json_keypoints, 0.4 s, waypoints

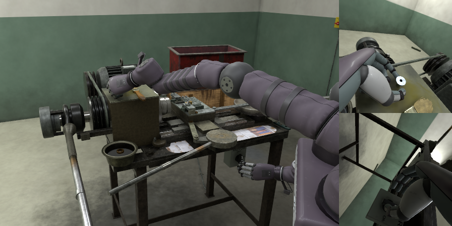R 365 -424 681, 69 -69 -21, 71 71 0, 40, tips 15 15 139, 21 69 141, 4 69 140, -12 70 136, -27 73 121. L 897 -206 1062, 44 -67 -61, -84 -55 0, 13, tips 15 -21 139, 15 -63 141, 7 -35 80, -9 -32 71, -22 -32 63. Camera 248 808 1439, 35 -86 -38, -92 -38 0
{"right": {"points": [282.0, -340.4, 706.1, 343.7, -444.7, 681.4, 386.1, -402.4, 681.3], "thumb": [14.8, 14.5, 139.4], "index": [21.0, 69.5, 140.6], "middle": [4.1, 69.4, 140.3], "ring": [-12.5, 70.4, 136.0], "little": [-27.3, 73.0, 120.6]}, "left": {"points": [844.3, -126.6, 1134.6, 883.0, -215.4, 1061.9, 910.6, -197.4, 1062.0], "thumb": [15.2, -20.9, 139.4], "index": [15.1, -62.9, 140.9], "middle": [6.6, -35.0, 79.9], "ring": [-8.9, -32.4, 70.6], "little": [-22.2, -31.6, 62.8]}}

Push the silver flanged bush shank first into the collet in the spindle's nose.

{"right": {"points": [281.9, -340.4, 706.1, 343.7, -444.6, 681.4, 385.9, -402.5, 681.3], "thumb": [15.3, 14.7, 139.8], "index": [21.0, 69.7, 140.7], "middle": [4.1, 68.8, 140.5], "little": [-27.3, 72.9, 120.6]}, "left": {"points": [844.7, -126.7, 1135.2, 887.1, -213.4, 1062.9, 907.3, -200.2, 1063.0], "thumb": [15.2, -26.9, 139.4], "index": [15.0, -56.9, 140.9], "middle": [6.5, -35.0, 80.4], "ring": [-8.9, -32.3, 70.7], "little": [-22.2, -31.6, 62.9]}}
